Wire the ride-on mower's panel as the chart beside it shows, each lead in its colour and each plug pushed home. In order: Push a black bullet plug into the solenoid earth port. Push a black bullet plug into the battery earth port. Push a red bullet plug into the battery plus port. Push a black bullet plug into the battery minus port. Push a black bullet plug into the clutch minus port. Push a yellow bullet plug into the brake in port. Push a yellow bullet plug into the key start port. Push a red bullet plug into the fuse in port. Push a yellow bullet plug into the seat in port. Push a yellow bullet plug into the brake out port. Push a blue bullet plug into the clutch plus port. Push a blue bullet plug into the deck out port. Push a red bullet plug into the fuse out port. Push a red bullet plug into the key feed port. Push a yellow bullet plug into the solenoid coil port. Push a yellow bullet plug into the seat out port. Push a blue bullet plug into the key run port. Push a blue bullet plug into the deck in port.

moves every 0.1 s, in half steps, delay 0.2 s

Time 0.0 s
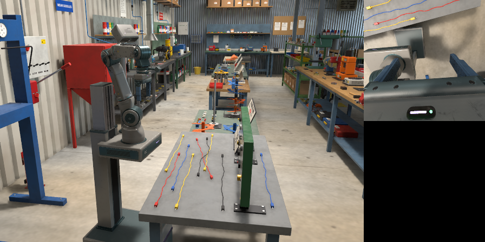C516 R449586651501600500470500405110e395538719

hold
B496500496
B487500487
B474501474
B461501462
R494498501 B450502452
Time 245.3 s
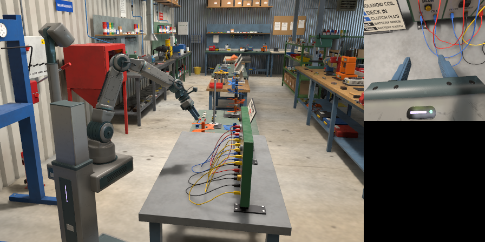C516 R524627703557581491485500401059e415544680

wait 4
R500498500
hold
hold
hold
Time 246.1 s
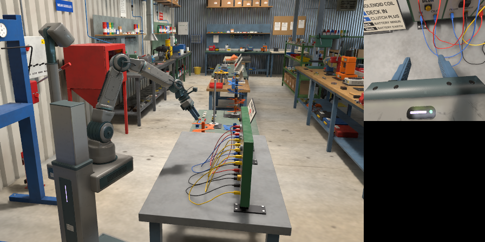C516 R524627703557581491485500401059e415544680

hold
hold
hold
hold
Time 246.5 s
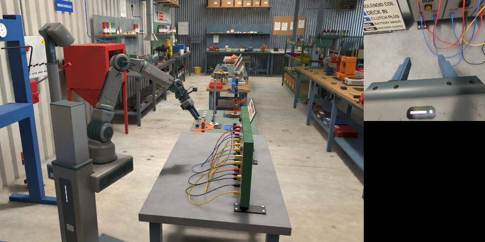C516 R524627703557581491485500401059e415544680

hold
hold
hold
hold
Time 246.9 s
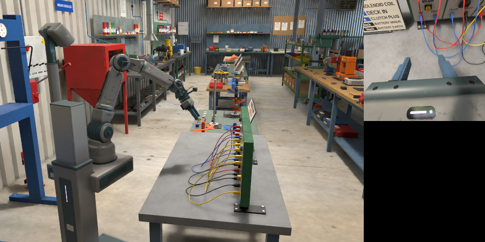C516 R524627703557581491485500401059e415544680

done
